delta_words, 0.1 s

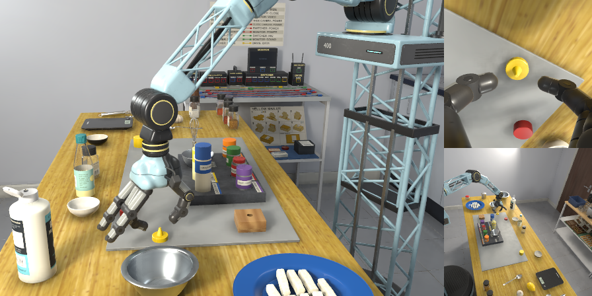R -141 504 961, 1 100 0, -86 1 -51, 54, tips 0 -40 163, 30 125 157, 0 38 164, -30 124 157. Base. Camera 1455, 1 31 95, 100 -2 0

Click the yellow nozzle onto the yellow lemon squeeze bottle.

R right 0 tipaway 0 open 1t500499500i500501500m500500500r500499500 B500500500
